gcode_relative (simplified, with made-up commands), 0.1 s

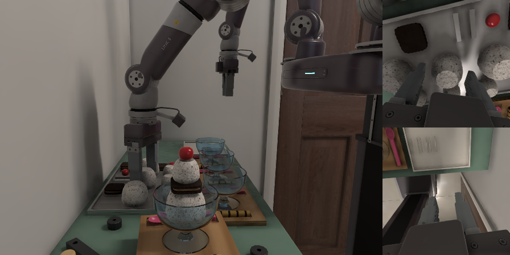R 275 -333 220, 0 0 -100, 11 -99 0, 30. L 539 59 48, 0 -1 -100, -38 -93 0, 68. Base. Camera 448 701 272, -3 -98 -18, -100 3 1

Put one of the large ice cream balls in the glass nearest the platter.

T2 G91 G1 X-0.3 Y-0.7 Z-1.6
